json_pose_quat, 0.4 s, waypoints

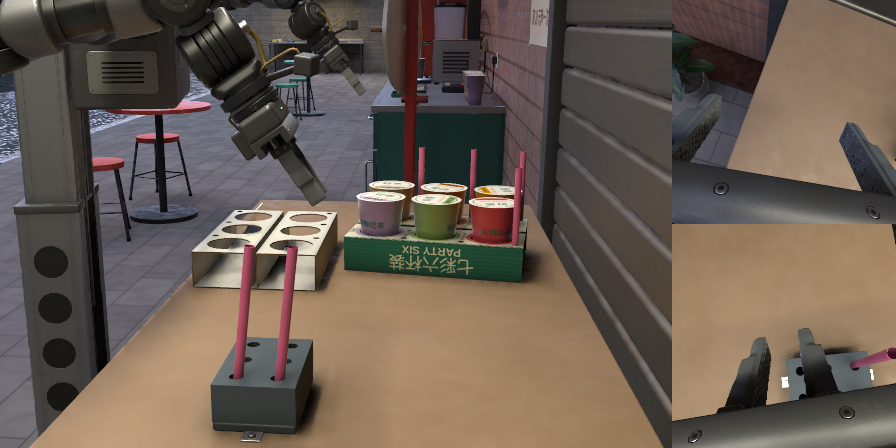R 332 -625 266, 56 -6 -83, -13 -99 -1, 26. L 534 450 307, 61 -5 -79, -9 -100 0, 104. Base. Camera 252 -1611 469, 10 97 -24, 99 -11 0
{"right": {"position": [0.332, -0.625, 0.266], "rotation": [0.013, 0.954, -0.065, 0.292], "gripper": 0.026}, "left": {"position": [0.534, 0.450, 0.307], "rotation": [0.012, 0.945, -0.042, 0.325], "gripper": 0.104}, "base": [0.000, 0.000, 0.000]}

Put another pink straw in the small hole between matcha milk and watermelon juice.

{"right": {"position": [0.262, -0.699, 0.263], "rotation": [0.023, 0.955, -0.089, 0.283]}, "left": {"position": [0.533, 0.450, 0.307]}}
